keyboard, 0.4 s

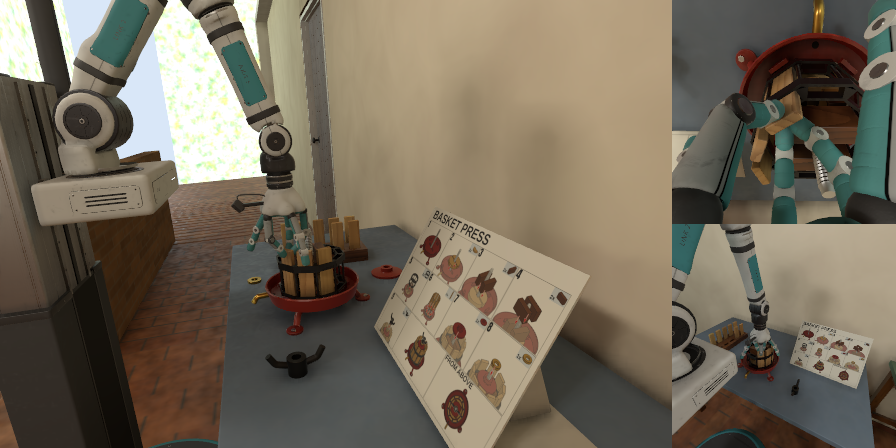R -135 297 915, 1 100 -1, 66 0 75, 10, tips 0 -13 146, 96 -32 142, 7 11 146, -7 11 146, -89 -29 145. Base. Camera 470, -2 26 97, 100 7 0

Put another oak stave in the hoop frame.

> z13 thumb 0 -11 2 index 5 -2 -4 middle 5 9 1 ring -7 9 2 little -7 -2 -4
